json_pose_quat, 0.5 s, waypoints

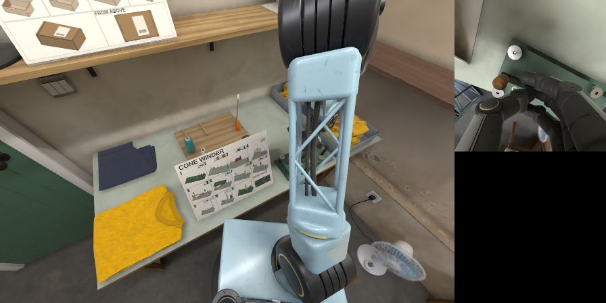R 537 -110 884, 0 0 -100, 80 -60 0, 0, tips 0 -2 172, 30 -8 171, 0 13 178, -30 -6 171. Base. Camera 11 210 1596, 59 5 -80, 9 -100 0
{"arm": {"position": [0.537, -0.110, 0.884], "rotation": [0.001, 0.895, 0.445, 0.000], "gripper": 0.000, "thumb": [0.000, -0.002, 0.172], "index": [0.030, -0.008, 0.171], "middle": [0.000, 0.013, 0.178], "ring": [-0.030, -0.006, 0.171]}, "base": [0.000, 0.000, 0.000]}

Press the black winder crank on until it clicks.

{"arm": {"position": [0.538, -0.110, 0.899], "rotation": [0.000, 0.895, 0.445, -0.001], "thumb": [0.000, -0.005, 0.171], "index": [0.030, 0.008, 0.176], "middle": [0.000, 0.008, 0.176], "ring": [-0.030, 0.010, 0.176]}}
